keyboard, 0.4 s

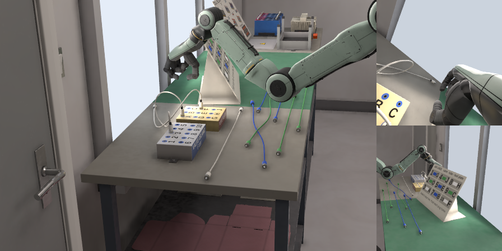R -38 546 1940, 8 98 16, -93 2 36, 17, tips 22 31 129, 23 81 130, 8 53 89, -13 49 80. Base. Camera 673, -1 35 94, 100 4 0

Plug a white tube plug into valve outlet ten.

> a20 r7 w8 k8 e25 j6 x1
